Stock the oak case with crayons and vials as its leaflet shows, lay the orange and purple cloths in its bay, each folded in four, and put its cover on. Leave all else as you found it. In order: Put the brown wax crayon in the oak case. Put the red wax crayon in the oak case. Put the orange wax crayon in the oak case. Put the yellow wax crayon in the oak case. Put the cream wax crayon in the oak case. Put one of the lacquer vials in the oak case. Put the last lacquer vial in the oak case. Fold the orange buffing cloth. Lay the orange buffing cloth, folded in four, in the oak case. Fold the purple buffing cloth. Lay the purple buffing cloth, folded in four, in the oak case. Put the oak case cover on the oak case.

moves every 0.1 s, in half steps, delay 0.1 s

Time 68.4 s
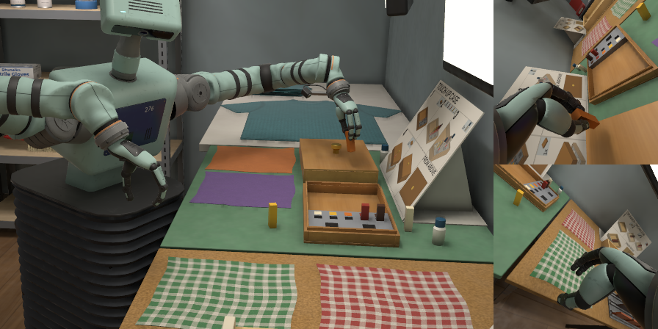C518 R455608519500600500595500467044t513511604i520567605m505568605e358560523 L571610645517598491462515591012t513474605i520450605m505449605e517586732

L478496392495518494500
L479498390495518494500
L478496389495518494500
L478496389495516494500
L479496390495516494500
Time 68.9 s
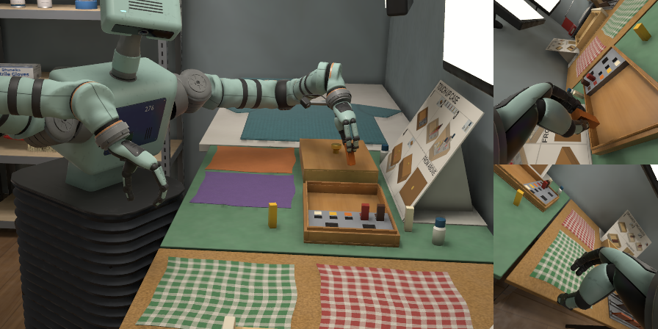C518 R455608519500600500595500467044t513511604i520567605m505568605e358560523 L566610615520597485478520596012t513474605i520450605m505449605e530596712

L477498391495518494500
L477498391496518495500
L479498390496516495500
L480500393495516494500
L478504399495518494500
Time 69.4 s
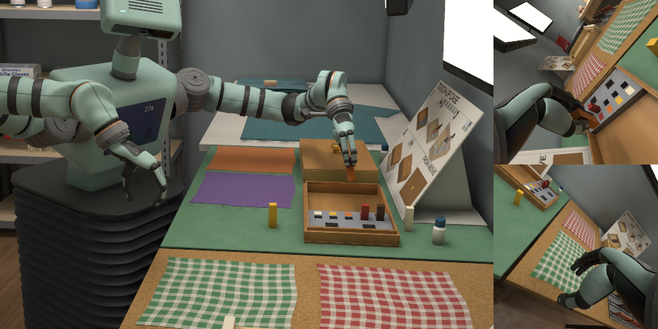C518 R455608519500600500595500467044t513511604i520567605m505568605e358559523 L561610585521595479494523597012t513474605i520450605m505449605e536601685

L482514414495516494500
L487532445496514495500
L492546473495512497500
L496548492495508497500
L497538500497506498500
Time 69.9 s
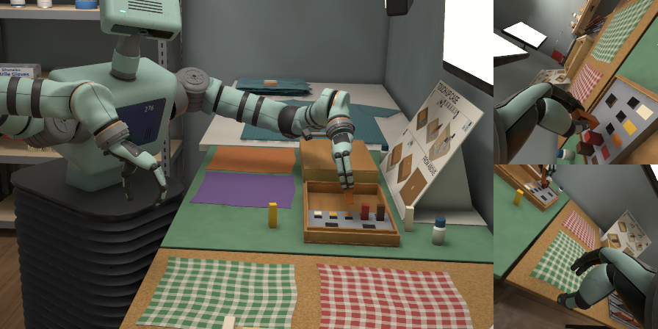C518 R455608519500600500595500467044t513511604i520567605m505568605e358559523 L558620568522594473509526596012t513474605i520450605m505449605e534608669

L499520502
L499504502
hold
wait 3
L500498503
L502498504
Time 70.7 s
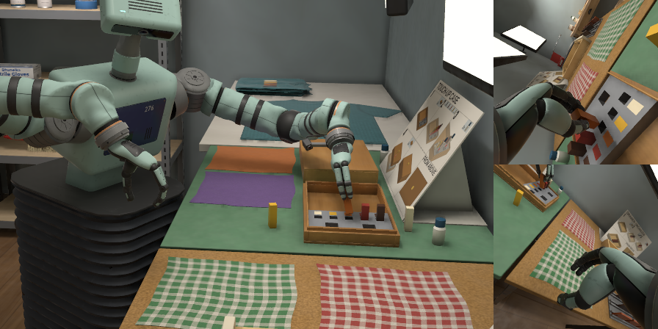C518 R455608519500600500595500467044t513511604i520567605m505568605e358559523 L558623568522593472511527596012t513474605i520450605m505449605e533610669

hold
hold
L499502502503498500500
L499508502507496500500
L499508502
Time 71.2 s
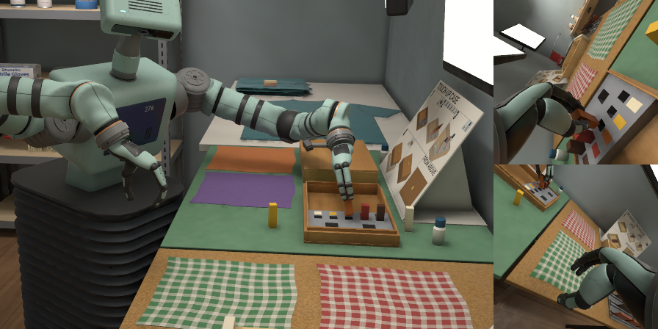C518 R455608519500600500595500467044t513511604i520567605m505568605e358559523 L559624568522594474510525596012t513474605i520450605m505449605e533610669

L498504503
L497502505
L495500507
L494500505
L494498505502500501500
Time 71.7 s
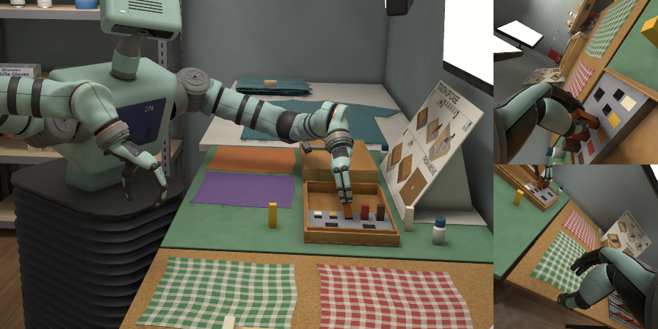C518 R455608519500600500595500467044t513511604i520567605m505568605e358559523 L558626569522594475509523597012t513474605i520450605m505449605e533610669

L500498500510500507500
L506498495518500515500
L509498491524498522500
L510498490524498522500
L510500490523500519500
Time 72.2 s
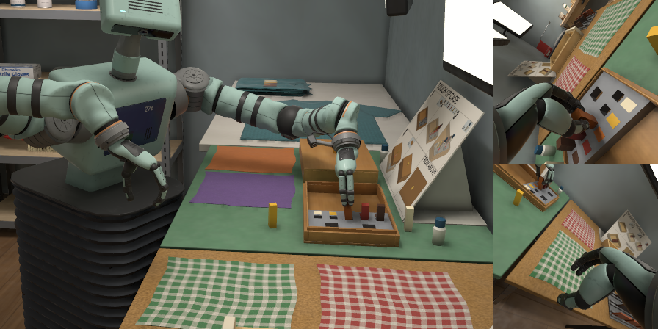C518 R455608519500600500595500467044t513511604i520567605m505568605e358559523 L559627567508599492506508600012t513474605i520450605m505449605e533603660

L510500490522500518500
L506500495515500513500
L501502498508500506500
L500504503
L499506504497500498500
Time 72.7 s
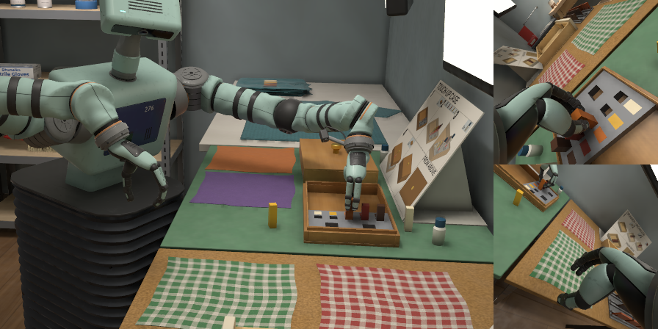C518 R455608519500600500595500467044t513511604i520567605m505568605e358559523 L560628566498600504506496600012t513474605i520450605m505449605e531598650

L498508503495500497500
L497510505495500497500
L498508503
L499506504
hold
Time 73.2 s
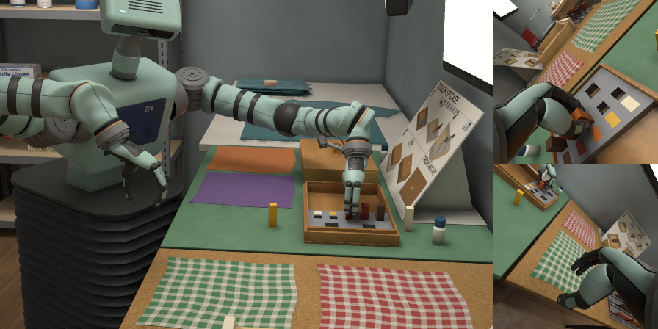C518 R455608519500600500595500467044t513511604i520567605m505568605e358559523 L560631566500600501506499600012t513474605i520450605m505449605e531601652

hold
L499500502
hold
Lt501492497i500503499m500504498
Lt500497500i500501500m500501500
Lt500501500i500499500m500499500
Lt500501500i500498500m500498500
Lt500501500i500498500m500498500
Lt500502500i500497500m500497500
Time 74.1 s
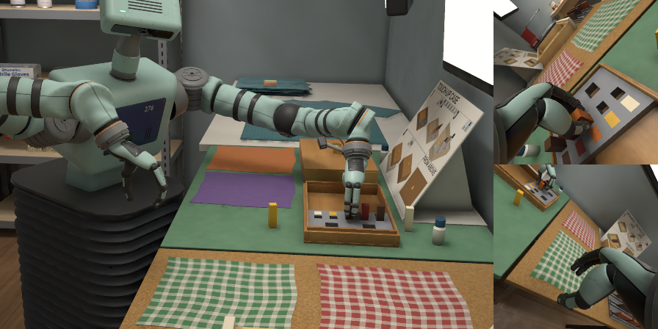C518 R455608519500600500595500467044t513511604i520567605m505568605e358559523 L560632566500600501506499600015t513476605i520448605m506448605e531601652

Lt500506500i500494500m500494500
Lt500506500i500493500m500493500
hold
hold
hold
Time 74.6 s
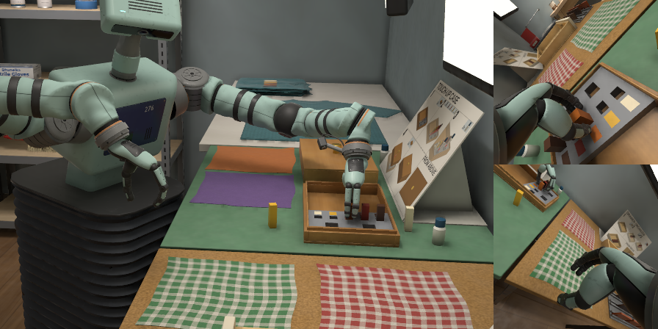C518 R455608519500600500595500467044t513511604i520567605m505568605e358559523 L560632566500600501506499600028t512481605i520441605m506441605e531601652

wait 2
L498494503
L498490503
L499474504
L495454504500498500500
L471442504500494500500
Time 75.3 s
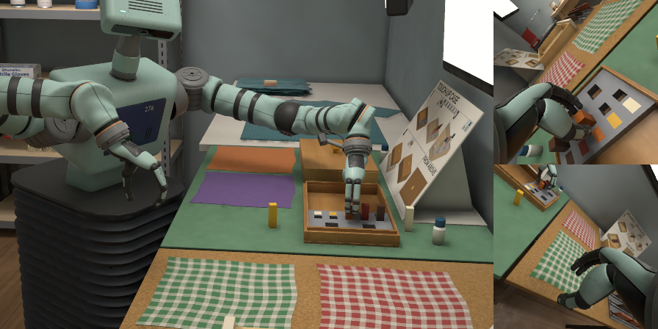C518 R455608519500600500595500467044t513511604i520567605m505568605e358559523 L560627566500600501506499600029t512482605i520440605m506440605e532598652

L445442505500490500500
L425464506500488500500
L411488506499488502500
L406502505499486502500
L406506505499486502500
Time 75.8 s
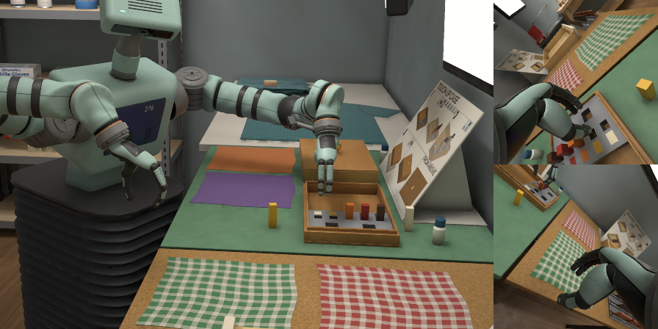C518 R455608519500600500595500467044t513511604i520567605m505568605e358559523 L540619567501600500494500600029t512482605i520440605m506440605e534597659

L405506507499488502500
L411506506500488503500
L429504504500490503500
L449502503499492502500
L472500505
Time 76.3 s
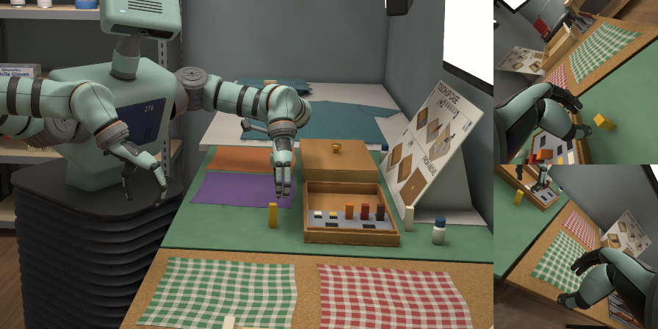C518 R455608519500600500595500467044t513511604i520567605m505568605e358559523 L519621568500600500483500599029t512482605i520440605m506440605e534598660

hold
hold
hold
L500512503500496500500
L501528506500492500500
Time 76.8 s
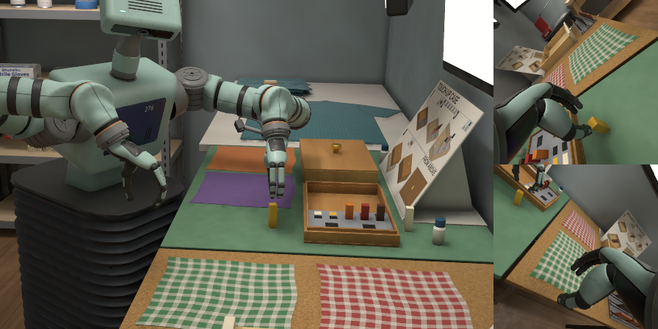C518 R455608519500600500595500467044t513511604i520567605m505568605e358559523 L518623568500600500482500598029t512482605i520440605m506440605e534598660

L501534506500494500500
L500532503
L499530502
L499526502
L499514504
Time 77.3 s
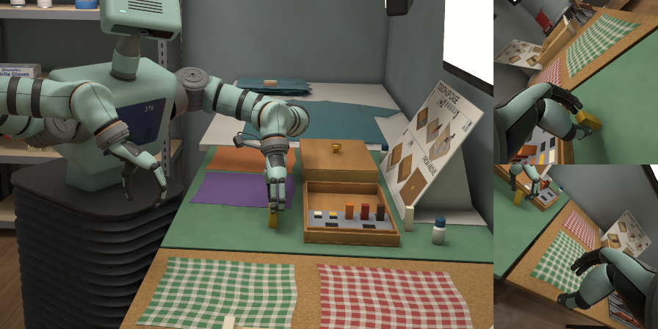C518 R455608519500600500595500467044t513511604i520567605m505568605e358559523 L518632568500600500479500598029t512482605i520440605m506440605e533604661

hold
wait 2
Lt500493500i500505500m500505500
hold
Lt500493500i500505500m500505500
Lt500494500i500506500m500505500
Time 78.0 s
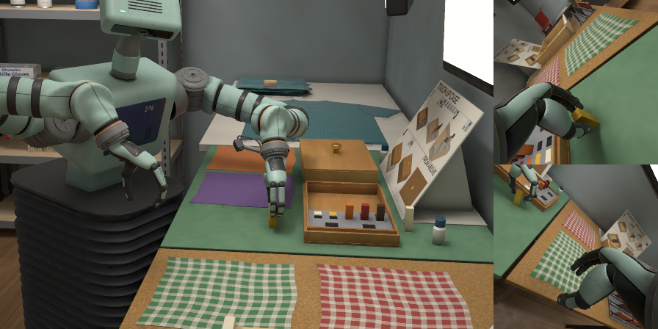C518 R455608519500600500595500467044t513511604i520567605m505568605e358559523 L518633568500600500479500598022t512478605i520444605m506443605e533604661

L499498502t500494500i500505500m500505500
Lt500494500i500506500m500505500
Lt500497499i500502499m500501499
Lt501492497i499503498m500502498
Lt502488496i499504498m499504498
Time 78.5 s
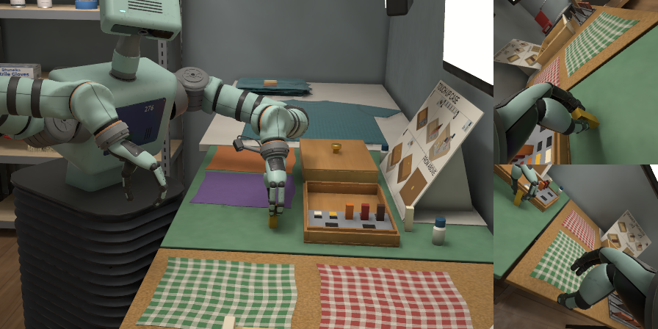C518 R455608519500600500595500467044t513511604i520567605m505568605e358560523 L518633568500600500479500598013t512474605i521449606m506448606e533604661

hold
L500482503i499505499
L500454503t501490497e503482492
L502428504498504496500t501493498i499504499m500503499
L507410505492510490500
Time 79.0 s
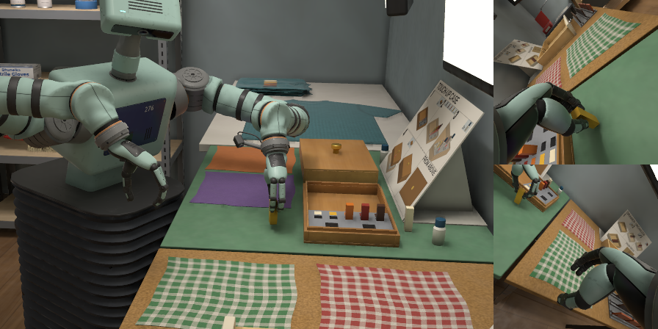C518 R455608519500600500595500467044t513511604i520567605m505568605e358559523 L518626568500600500480500598012t513472605i520448606m505448605e534600660

L533420506487516484500
L571456506484518484500
L597484507484518484500t501492498i499505499
L606496509483516483500t501491497m500504498
L594508509484516484500t501490497i499506498m500505498
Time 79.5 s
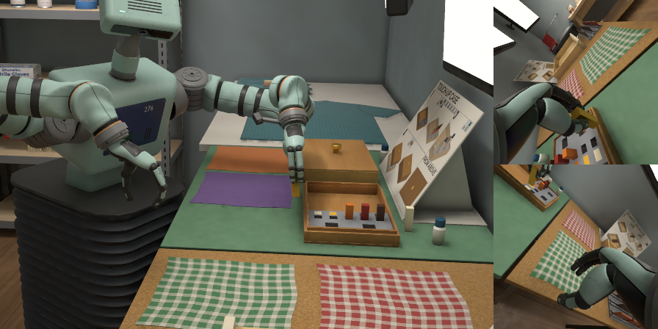C518 R455608519500600500595500467044t513511604i520567605m505568605e358559523 L533613568512599488494513599012t513472605i520448606m505448605e535598665

L570524508486516485500
L543536505486514488500
L519542504488510489500
L505532503493506493500
L499514502t501493498i499503499m500503499
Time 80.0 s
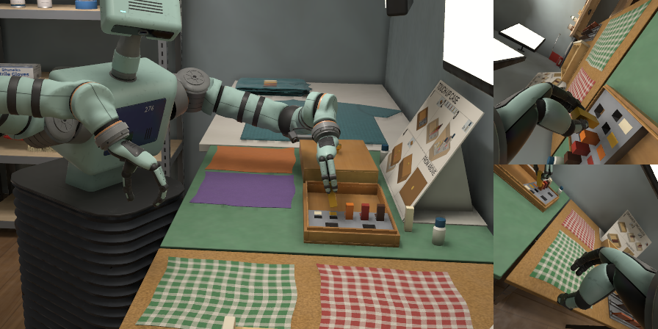C518 R455608519500600500595500467044t513511604i520567605m505568605e358559523 L550621569521594473510526596011t512472605i520449605m505448605e534608672

L499500502498500499500
hold
Li500504499
L498500503499496502500
L499506504499492504500
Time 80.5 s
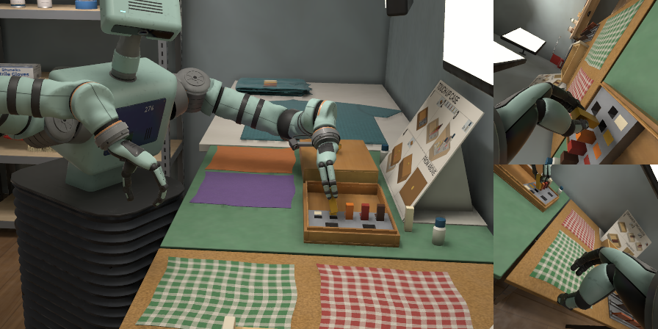C518 R455608519500600500595500467044t513511604i520567605m505568605e358559523 L550623569522593471510527596012t512472605i520448605m505448605e534610673

L501510506499492504500
L499508504
L498504503
L497502505
L495500507
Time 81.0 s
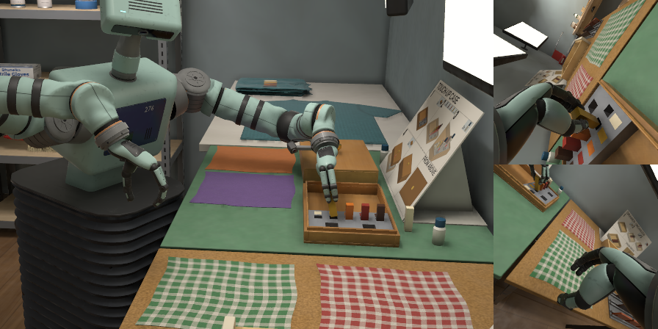C518 R455608519500600500595500467044t513511604i520567605m505568605e358559523 L550626569521594472506528596012t512472605i520448605m505448605e533611673

L495498507
L498498503505500503500
L504498498515500513500
L509498491521500519500
L510498490524500522500
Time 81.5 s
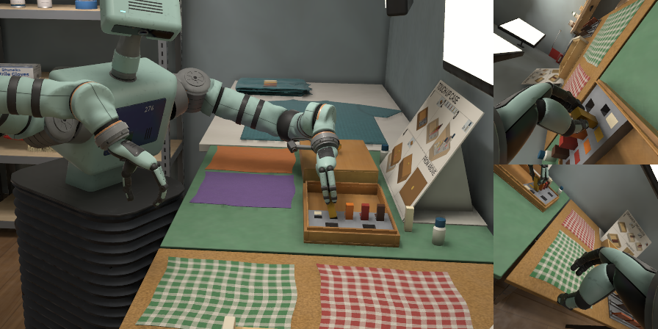C518 R455608519500600500595500467044t513511604i520567605m505568605e358559523 L550626570515597479504521598012t512472605i520448605m505448605e534608669

L510498490525500520500t500492498i499505499
L510498490523500519500t501491497m500504498
L506500492518500515500t501490497i499506498
L503502495510500510500i499505498
L503504500t501492498m500504499
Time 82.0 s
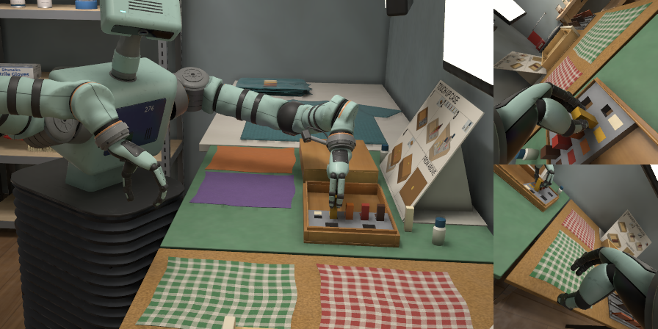C518 R455608519500600500595500467044t513511604i520567605m505568605e358559523 L552627567497600499503501600011t512472605i520449605m505448605e533601658

L500506503t501493498i499503499m500503499
L497508505498500496500
L497508505496500495500
L498508503495500497500i499504499
L498508503
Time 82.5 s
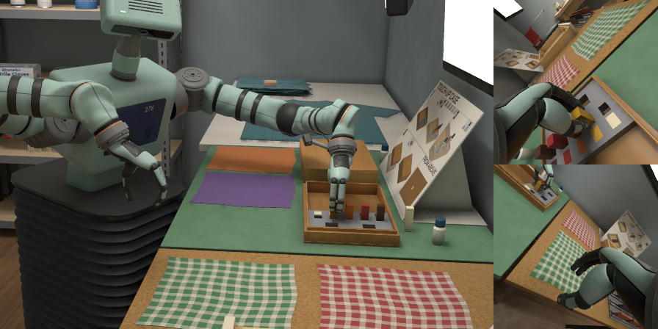C518 R455608519500600500595500467044t513511604i520567605m505568605e358559523 L552630567499600498503502600012t512473605i520448605m506448605e533603659

L499504504
hold
L499498502
hold
hold
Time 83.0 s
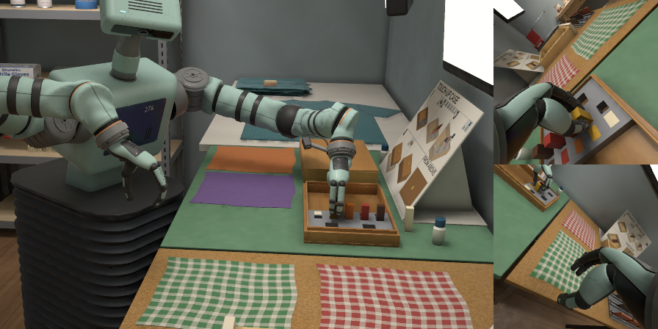C518 R455608519500600500595500467044t513511604i520567605m505568605e358559523 L552631567499600497503503600012t512473605i520448605m506448605e533603659

Lt500496499i500502499m500502499
Lt500499500i500499500m500500501
Lt500501500m500499500
Lt500502500i500498500m500498500
Lt500502500i500498500m500497500
Lt500503500i500497500m500497500
Lt500507500i500493500m500494500
Lt501506500i500494500
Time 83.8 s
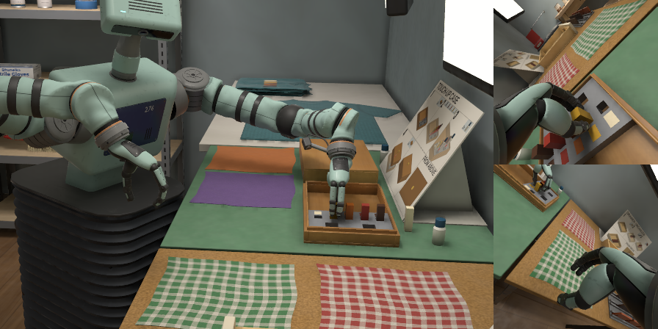C518 R455608519500600500595500467044t513511604i520567605m505568605e358559523 L552632567499600497503503600019t512476605i520445605m506444605e533604659

hold
hold
hold
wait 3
L498486503
L498470503
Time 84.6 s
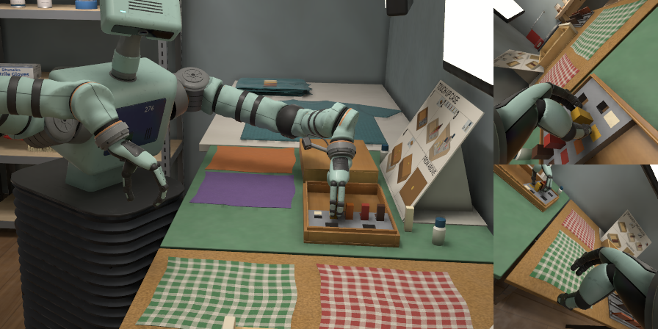C518 R455608519500600500595500467044t513511604i520567605m505568605e358559523 L552632567499600497503503600029t513481605i520440605m506440605e533604659

L499454502
L499440502
L499438502
L499450504
L499468504
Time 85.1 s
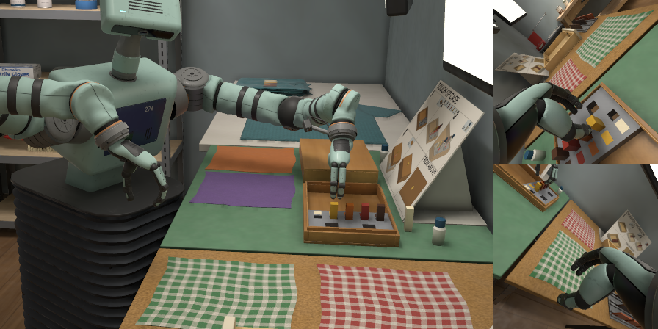C518 R455608519500600500595500467044t513511604i520567605m505568605e358559523 L552619567499600497503503600029t513481605i520440605m506440605e534597658

hold
hold
hold
B502497500
B507489500
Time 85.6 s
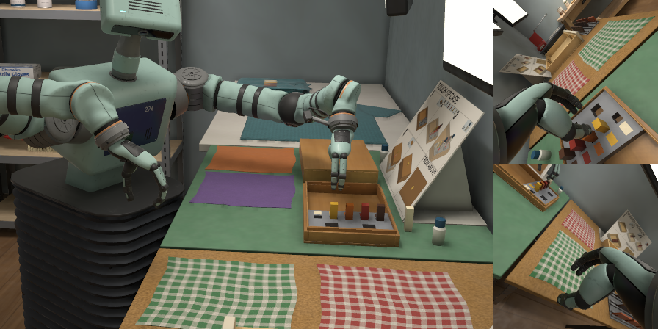C518 R455608519500600500595500467044t513511604i520567605m505568605e358559523 L552616567499600497503503600029t513481605i520440605m506440605e534595658

B513478500
B520467500
B526459500
B530453500
B532449501
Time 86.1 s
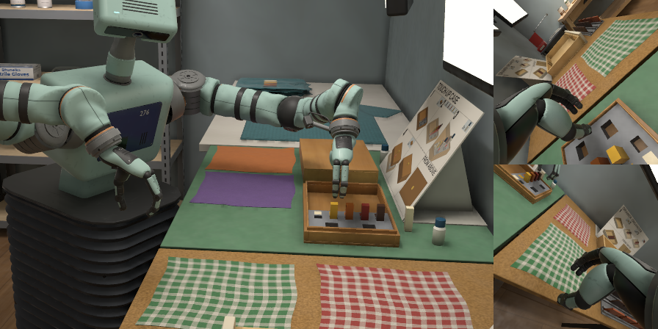C518 R454608503500600500595500467044t513511604i520567605m505568605e357560507 L551616551499600497503503600029t513481605i520440605m506440605e533595641

B532448501
B530450500
B527456500
B523464500
B517473500
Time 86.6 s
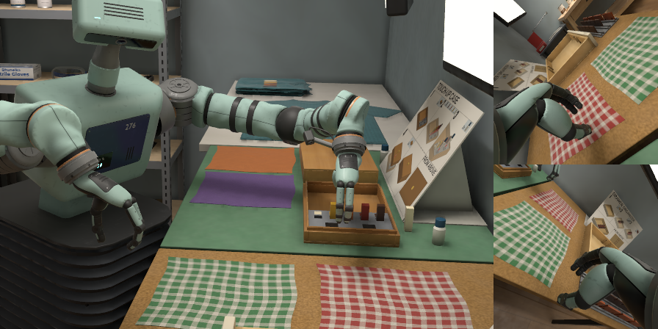C518 R451609470500600501595500468044t513511604i520567605m505568605e355559476 L548616519499600498503502600029t513481605i520440605m506440605e530595611

B509485500
hold
hold
hold
hold
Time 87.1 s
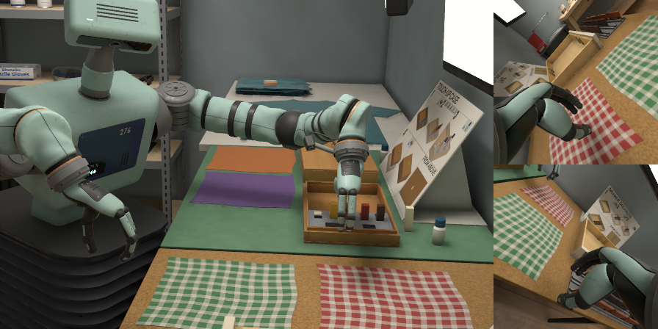C518 R451608463500600500595500468044t513511604i520567605m505568605e354559467 L548616511499600497502503600029t513481605i520440605m506440605e530595602

hold
hold
hold
hold
hold
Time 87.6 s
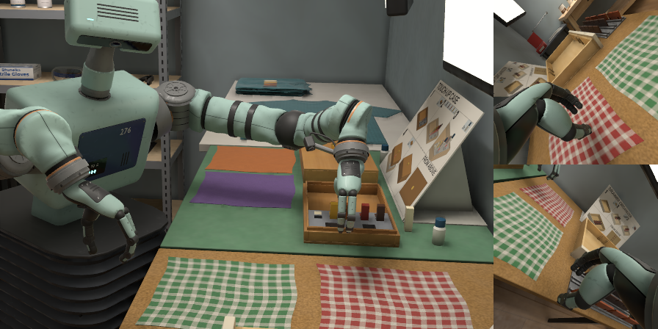C518 R451608462500600500595500468044t513511604i520567605m505568605e354559467 L548616511499600497503503600029t513481605i520440605m506440605e530595602

hold
L506498516500492500500
L513498534500482500500
L520496548500472500500
L524496556500466500500
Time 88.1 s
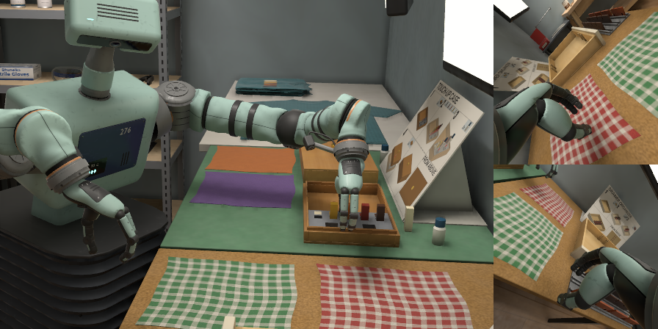C518 R451608462500600500595500468044t513511604i520567605m505568605e354559467 L550616515499600497493503600029t513481605i520440605m506440605e531595609

L525498559500466500500
L525498559502466501500
L527500558502464501500
L527498558502464501500
L526498560502466501500
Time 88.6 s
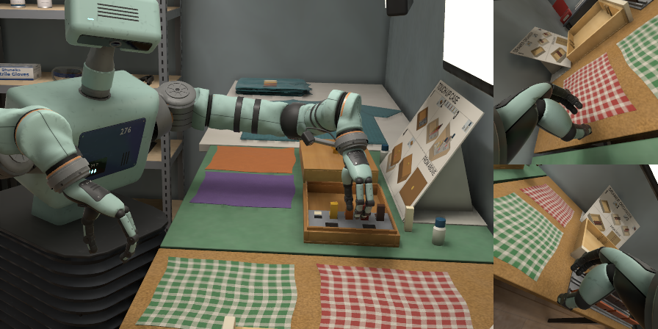C518 R451608463500600500595500468044t513511604i520567605m505568605e354559467 L557616529500600498463502593029t513481605i520440605m506440605e533594621

L525498559500466500500
L526498557500464500500
L529498557502464501500
L530500555503464500500
L532500552503466500500
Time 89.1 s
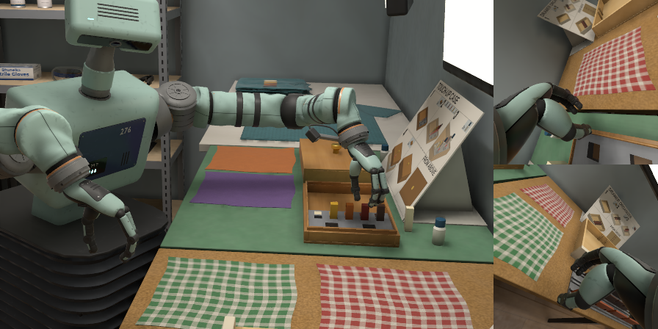C518 R451608463500600500595500468044t513511604i520567605m505568605e354559467 L566617547500600498432501573029t513481605i520440605m506440605e532590636

L535500547500466500500
L538502544500464500500
L540504540502464501500
L545504537503464500500
L546504532501466498500
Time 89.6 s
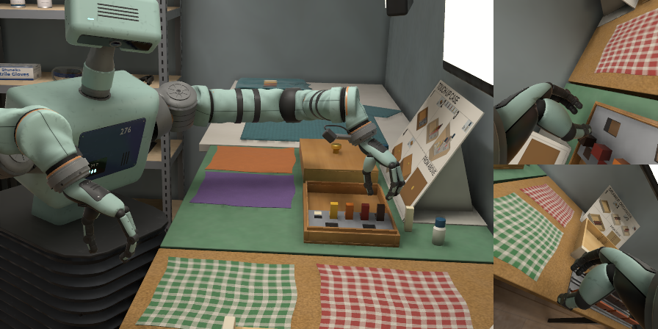C518 R451608463500600500595500468044t513511604i520567605m505568605e354559467 L575618558500600499413501549029t513481605i520440605m506440605e531588640

L550506530500466500500
L552508527500464500500
L553508522501466498500
L542504517501472498500
L530502513500480500500
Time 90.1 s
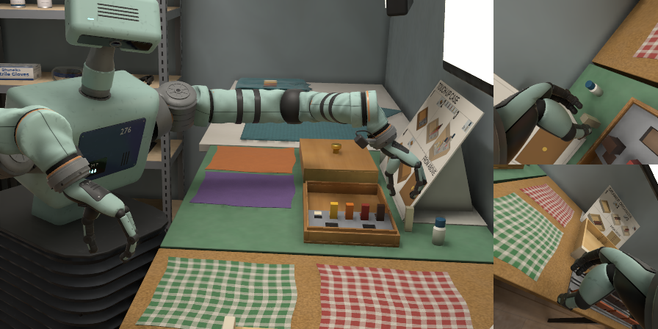C518 R451608463500600500595500468044t513511604i520567605m505568605e354559467 L590621565500600500402500518029t513481605i520440605m506440605e532588636

L515500506501490498500
L503498502
hold
hold
hold
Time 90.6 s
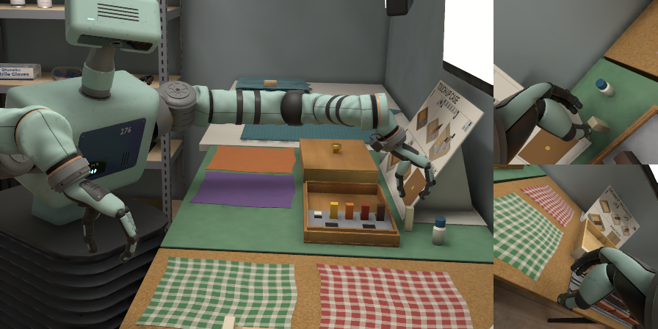C518 R451608463500600500595500468044t513511604i520567605m505568605e354559467 L594621567500600500400500509029t513481605i520440605m506440605e533589633

hold
L497496500
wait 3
L499512502
L499528502500498500500
L498534503
L496534502
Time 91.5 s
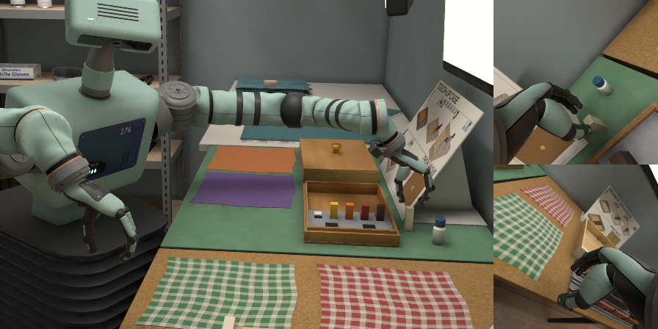C518 R451608463500600500595500468044t513511604i520567605m505568605e354559467 L594626567500600500400500508029t513481605i520440605m506440605e532590633

L497530500
L499526502
L499514502
hold
hold
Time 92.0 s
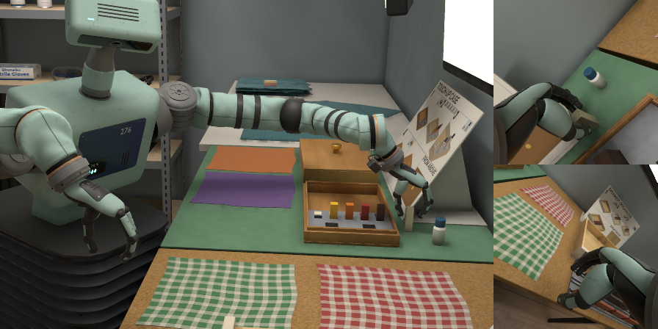C518 R451608463500600500595500468044t513511604i520567605m505568605e354559467 L594633567500600500400500508029t513481605i520440605m506440605e532594633

hold
Lt500493500i500505500m500505500
hold
Lt500493500i500505500m500505500
Lt500494500i500505500m500506500
Lt500495500i500505500m500506500
Lt500495500i500506500m500506500
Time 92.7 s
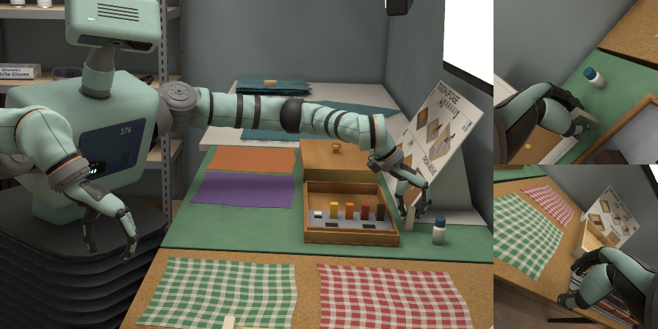C518 R451608463500600500595500468044t513511604i520567605m505568605e354559467 L594633567500600500400500508016t513474605i520445605m506446606e532594634

Lt500497499i500501499m500501499
Lt500492497i499502499m499502498
Lt501488496i499503499m499504498
Li499505499m499505498
L499482502
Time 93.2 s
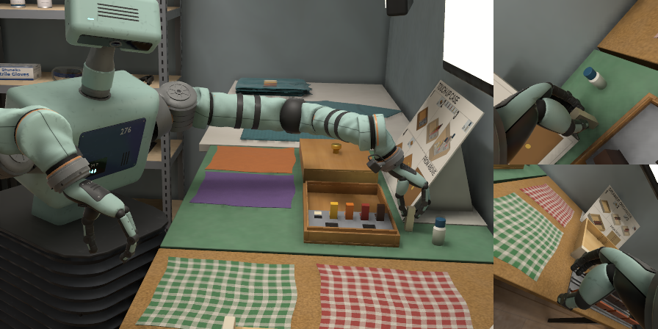C518 R451608463500600500595500468044t513511604i520567605m505568605e354559467 L594633567500600500400500508012t513472605i520447606m505447606e532594634

L499454502
L496436502501508498500
L496432502502522497500
L493438503502530494500
L484450501503534492500
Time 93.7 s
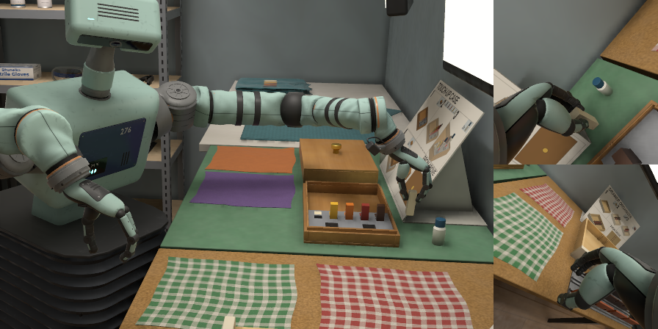C518 R451608463500600500595500468044t513511604i520567605m505568605e354559467 L594621567502600501401501516012t513472605i520447606m505448605e532589634

L472464502503536492500
L459480503500536493500
L448490505499534492500
L442496506499536492500
L441498505497536493500
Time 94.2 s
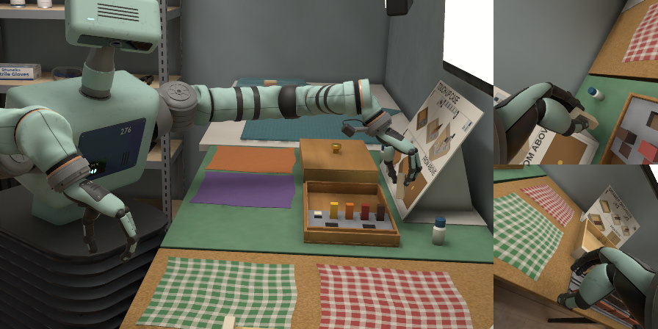C518 R451608463500600500595500468044t513511604i520567605m505568605e354559467 L584613567511599500414510550012t513472605i520447606m505448605e529586648

L439498504497536493500
L438498505499536494500
L439498506500536493500
L441498505499536492500
L441498505497536493500
